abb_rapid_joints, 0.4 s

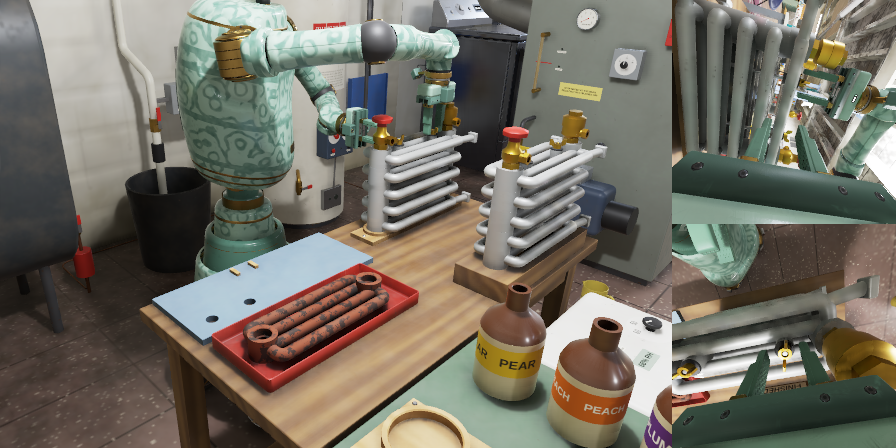R joints 108 11 -103 75 -108 99 -110, 546 -37 251, -1 0 -100, 63 78 -1, 42. L joints 36 43 -80 130 -43 -49 12, 407 13 214, 76 -65 0, 1 1 100, 34. Torso joints 294. Base. Camera 414 -1513 631, -8 91 -42, 100 9 2
T_ROB_R: MoveAbsJ [108.0,11.2,-102.9,74.5,-108.4,98.5,-109.8], vmax, fine, tool0;
T_ROB_R: g_MoveTo 41.7;
T_ROB_L: MoveAbsJ [35.9,42.6,-80.3,129.7,-42.6,-48.7,12.0], vmax, fine, tool0;
T_ROB_L: g_MoveTo 33.7;
Set_torso [294.3];
Set_base [0.0,0.0,0.0];

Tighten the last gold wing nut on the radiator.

T_ROB_R: MoveAbsJ [108.0,11.1,-102.9,74.6,-108.4,98.6,-109.7], vmax, fine, tool0;
T_ROB_R: g_MoveTo 4.1;
T_ROB_L: MoveAbsJ [35.9,42.5,-80.3,129.8,-42.6,-48.8,11.9], vmax, fine, tool0;
